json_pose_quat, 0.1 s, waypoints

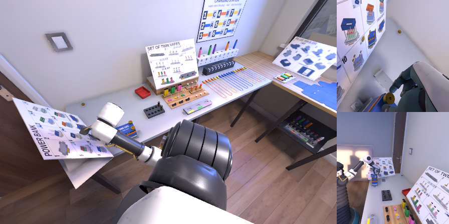R 434 -316 102, 0 -1 -100, 91 -41 1, 13, tips 15 27 125, 15 66 125, 7 45 71, -10 42 63, -22 40 57. Base. Head -69 47. Camera 37 -78 647, 22 -63 -74, -93 -36 3
{"arm": {"position": [0.434, -0.316, 0.102], "rotation": [0.005, 0.839, 0.543, -0.002], "gripper": 0.013, "thumb": [0.015, 0.027, 0.125], "index": [0.015, 0.066, 0.125], "middle": [0.007, 0.045, 0.071], "ring": [-0.010, 0.042, 0.063], "little": [-0.022, 0.040, 0.057]}, "base": [0.000, 0.000, 0.000], "head": [-1.201, 0.820]}

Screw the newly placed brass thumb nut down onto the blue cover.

{"arm": {"rotation": [0.002, 0.839, 0.543, 0.003], "gripper": 0.011, "thumb": [0.002, 0.030, 0.125], "index": [0.027, 0.063, 0.125], "middle": [0.007, 0.044, 0.070]}, "base": [0.000, 0.000, -0.001], "head": [-1.194, 0.820]}
